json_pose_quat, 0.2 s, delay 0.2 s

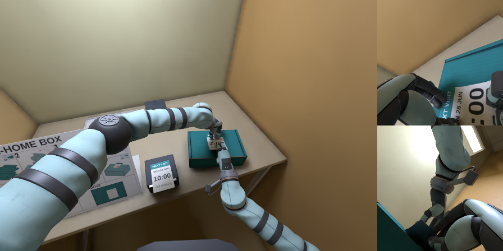R 479 -139 905, 88 2 -47, 47 1 88, 1, tips 12 31 103, 17 45 104, 3 45 104. L 564 -139 892, 1 0 -100, -72 69 -1, 27, tips 14 -19 105, 18 -58 105, 4 -59 105. Base. Head -2 40. Camera 125 -3 1402, 70 -3 -71, -3 -100 0
{"right": {"position": [0.479, -0.139, 0.905], "rotation": [0.360, 0.600, 0.612, 0.369], "gripper": 0.001, "thumb": [0.012, 0.031, 0.103], "index": [0.017, 0.045, 0.104], "middle": [0.003, 0.045, 0.104]}, "left": {"position": [0.564, -0.139, 0.892], "rotation": [0.002, -0.391, 0.920, -0.003], "gripper": 0.027, "thumb": [0.014, -0.019, 0.105], "index": [0.018, -0.058, 0.105], "middle": [0.004, -0.059, 0.105]}, "base": [0.000, 0.000, 0.000], "head": [-0.034, 0.695]}

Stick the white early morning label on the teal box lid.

{"right": {"position": [0.476, -0.139, 0.907], "gripper": 0.010, "thumb": [0.012, 0.026, 0.103], "index": [0.017, 0.048, 0.104], "middle": [0.003, 0.047, 0.104]}, "left": {"position": [0.563, -0.139, 0.886], "rotation": [0.000, -0.391, 0.921, 0.002], "gripper": 0.032, "thumb": [0.013, -0.019, 0.105], "index": [0.018, -0.064, 0.106], "middle": [0.003, -0.063, 0.107]}}
